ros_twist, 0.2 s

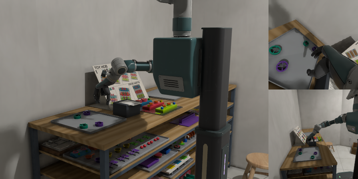R 556 -83 107, -1 -1 -100, 100 4 -1, 51, tips 15 14 124, 24 80 126, 6 79 125, -10 40 66, -21 39 60. Base. Camera -500 1061 484, 58 -79 -20, -80 -59 0

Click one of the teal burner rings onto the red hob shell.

twist: {linear: {x: -0.011, y: 0.235, z: -0.049}, angular: {x: 0.00, y: 0.00, z: 0.00}}
gripper: {position: 0.051}
thumb: {thumb_x: 0.000, thumb_y: 0.000, thumb_z: 0.000}
index: {index_x: 0.000, index_y: 0.000, index_z: 0.000}
middle: {middle_x: 0.000, middle_y: 0.000, middle_z: 0.000}
ring: {ring_x: 0.000, ring_y: 0.000, ring_z: 0.000}
little: {little_x: 0.000, little_y: 0.000, little_z: 0.000}
cmd_vel: {linear: {x: 0.000, y: 0.000}, angular: {z: 0.00}}
